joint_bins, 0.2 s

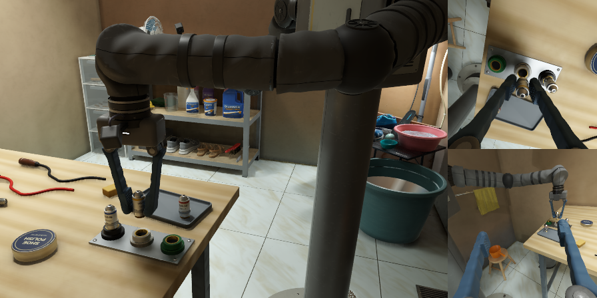R joints -6 41 21 116 -83 99 -94, 381 -249 257, 14 99 -7, 99 -14 2, 124. L joints 75 23 -76 62 -142 111 53, 661 176 77, -1 0 -100, 79 -62 -1, 23. Camera 766 719 380, -42 -84 -35, -90 44 0

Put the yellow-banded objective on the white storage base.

128 128 128 128 128 128 128 255 127 128 128 126 128 127 132 37
